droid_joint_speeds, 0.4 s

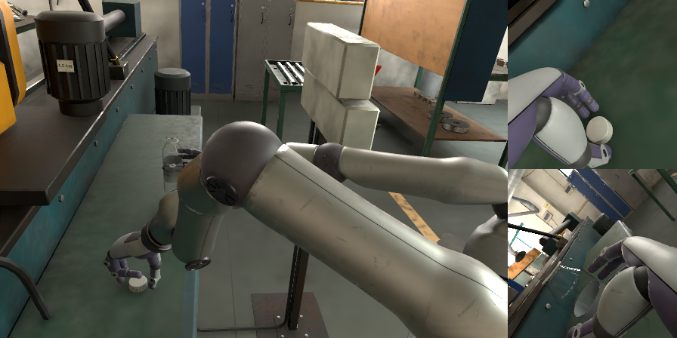R joints -4 90 32 37 -42 38, 877 -203 108, 95 30 -6, 30 -95 0, 84, tips 17 1 137, 27 102 138, 6 102 138, -16 102 134. L joints 0 58 99 -128 29 130, 670 159 24, 3 -3 -100, -97 -23 -3, 52, tips 16 -17 137, 26 -86 138, 6 -86 138, -11 -30 87. Camera 155 605 629, 43 -78 -45, -86 -51 7

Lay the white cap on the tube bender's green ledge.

[-0.07, -0.41, 1.07, -0.05, -0.71, 0.34, 0.15, 0.000, 0.000, 0.000, 0.000, 0.000, 0.000, 0.000, 0.000, 0.000, 0.000, 0.000, 0.000, -0.06, -0.33, 0.28, -0.03, 0.01, 0.03, 0.45, 0.000, 0.000, 0.000, 0.000, 0.000, 0.000, 0.000, 0.000, 0.000, 0.000, 0.000, 0.000]
